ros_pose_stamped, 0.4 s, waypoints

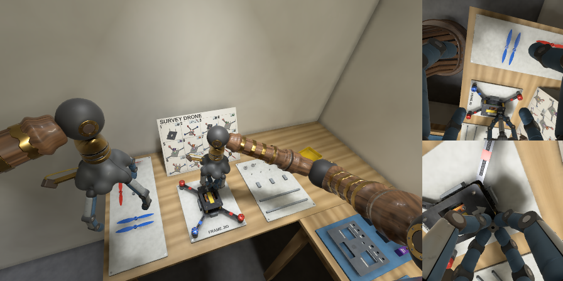R 614 -59 87, 0 0 -100, 29 -96 0, 14, tips 0 -16 179, 17 0 179, 0 17 179, -17 0 179. L 495 293 320, 0 0 -100, 54 84 0, 150, tips 0 85 179, 85 0 179, 0 -85 179, -85 0 179. Base. Camera 116 170 852, 68 -28 -68, -33 -94 6
right_pose: {position: {x: 0.6142, y: -0.0595, z: 0.0870}, orientation: {x: -0.989, y: -0.147, z: 0.002, w: 0.000}}
right_gripper: {position: 0.0142}
right_thumb: {thumb_x: 0.0000, thumb_y: -0.0165, thumb_z: 0.1788}
right_index: {index_x: 0.0173, index_y: -0.0002, index_z: 0.1790}
right_middle: {middle_x: 0.0004, middle_y: 0.0173, middle_z: 0.1789}
right_ring: {ring_x: -0.0166, ring_y: 0.0001, ring_z: 0.1787}
left_pose: {position: {x: 0.4945, y: 0.2932, z: 0.3201}, orientation: {x: -0.282, y: -0.959, z: -0.001, w: 0.001}}
left_gripper: {position: 0.1496}
left_thumb: {thumb_x: 0.0000, thumb_y: 0.0845, thumb_z: 0.1786}
left_index: {index_x: 0.0847, index_y: 0.0004, index_z: 0.1789}
left_middle: {middle_x: 0.0000, middle_y: -0.0846, middle_z: 0.1788}
left_ring: {ring_x: -0.0847, ring_y: 0.0000, ring_z: 0.1786}
base: {forward: 0.0000, left: 0.0000, turn_left: 0.000}

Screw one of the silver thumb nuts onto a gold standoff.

right_pose: {position: {x: 0.6146, y: -0.0592, z: 0.0854}, orientation: {x: -0.999, y: 0.033, z: 0.001, w: -0.002}}
right_gripper: {position: 0.0155}
right_thumb: {thumb_x: 0.0000, thumb_y: -0.0177, thumb_z: 0.1789}
right_index: {index_x: 0.0185, index_y: -0.0002, index_z: 0.1791}
right_middle: {middle_x: 0.0004, middle_y: 0.0184, middle_z: 0.1790}
right_ring: {ring_x: -0.0177, ring_y: 0.0001, ring_z: 0.1787}
left_pose: {position: {x: 0.4947, y: 0.2932, z: 0.3201}, orientation: {x: -0.282, y: -0.959, z: -0.002, w: 0.001}}
left_gripper: {position: 0.1500}
left_thumb: {thumb_x: 0.0000, thumb_y: 0.0848, thumb_z: 0.1786}
left_index: {index_x: 0.0851, index_y: 0.0004, index_z: 0.1789}
left_middle: {middle_x: 0.0000, middle_y: -0.0850, middle_z: 0.1788}
left_ring: {ring_x: -0.0850, ring_y: 0.0000, ring_z: 0.1785}
base: {forward: 0.0001, left: 0.0001, turn_left: 0.000}
